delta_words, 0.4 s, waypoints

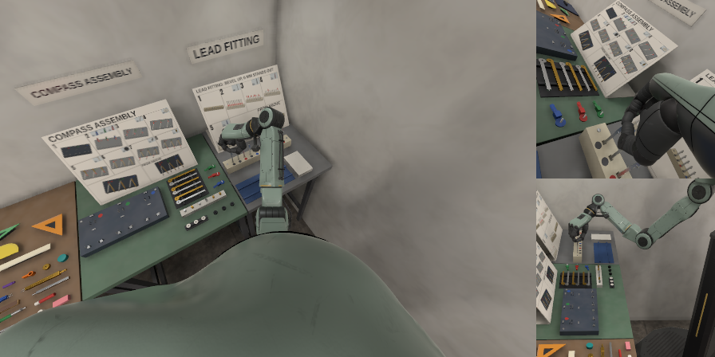R -161 627 563, -23 97 4, -92 -24 31, 0, tips 21 50 127, 26 61 129, 8 54 76, -14 52 67. Base. Head 14 56. Camera 1531, 0 83 56, 100 0 0

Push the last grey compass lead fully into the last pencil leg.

R left 1 down 13 tipaway 0t505521487i504480486m500500500r500500500 B500500500
